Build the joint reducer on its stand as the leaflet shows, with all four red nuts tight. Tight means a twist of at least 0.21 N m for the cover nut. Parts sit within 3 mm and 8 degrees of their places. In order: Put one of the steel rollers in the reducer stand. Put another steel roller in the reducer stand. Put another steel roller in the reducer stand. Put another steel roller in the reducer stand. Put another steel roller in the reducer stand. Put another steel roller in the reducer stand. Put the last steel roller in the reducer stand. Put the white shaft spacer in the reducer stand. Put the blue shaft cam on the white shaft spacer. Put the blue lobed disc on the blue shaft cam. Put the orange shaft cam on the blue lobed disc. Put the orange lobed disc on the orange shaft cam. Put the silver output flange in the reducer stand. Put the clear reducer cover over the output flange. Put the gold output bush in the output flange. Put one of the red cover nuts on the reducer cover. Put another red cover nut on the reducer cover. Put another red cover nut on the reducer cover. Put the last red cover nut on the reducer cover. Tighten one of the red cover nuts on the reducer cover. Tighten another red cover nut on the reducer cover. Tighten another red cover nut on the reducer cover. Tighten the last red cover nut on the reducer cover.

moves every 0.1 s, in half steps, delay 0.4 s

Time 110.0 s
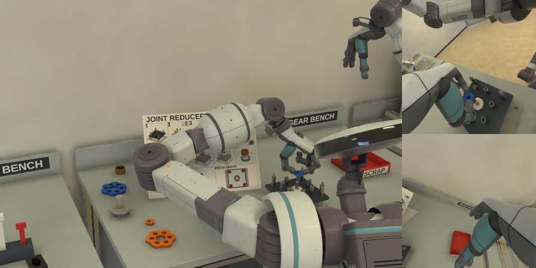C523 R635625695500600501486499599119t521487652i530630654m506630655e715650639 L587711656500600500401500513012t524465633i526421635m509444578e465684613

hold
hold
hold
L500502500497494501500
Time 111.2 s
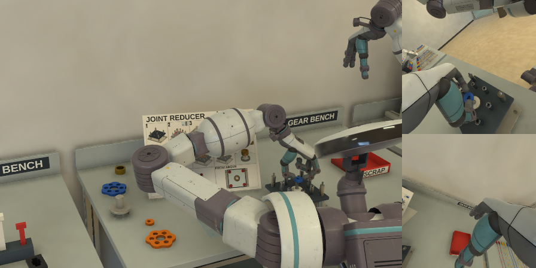C523 R635625695500600501486499599119t521487652i530630654m506630655e715650639 L587714656497600497400497500012t524465633i526421635m509444578e464683612

L500506500
L500506500
Le500498500
hold
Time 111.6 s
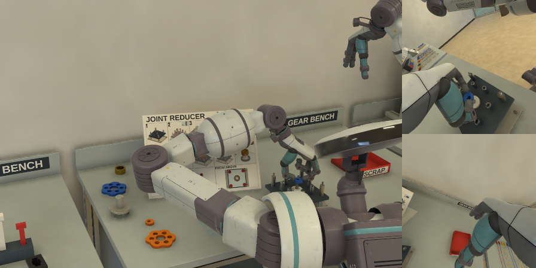C523 R635625695500600501486499599119t521487652i530630654m506630655e715650639 L587715656497600497400497499012t524465633i526421635m509444578e464684612

hold
hold
hold
L499508502490506497500
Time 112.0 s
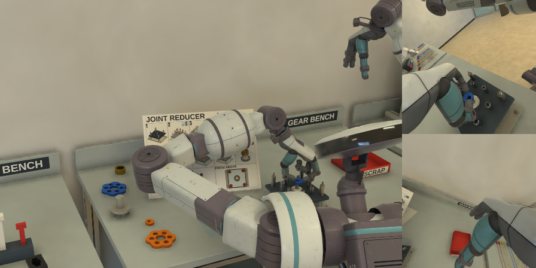C523 R635625695500600501486499599119t521487652i530630654m506630655e715651639 L587716656497600497400497499012t524465633i526421635m509444578e464684612

L499514502481512498500
L500518504476514499500
L500518504479512501500t501496498i501505498
L501512503487506500500t500499499i500502499e514508513
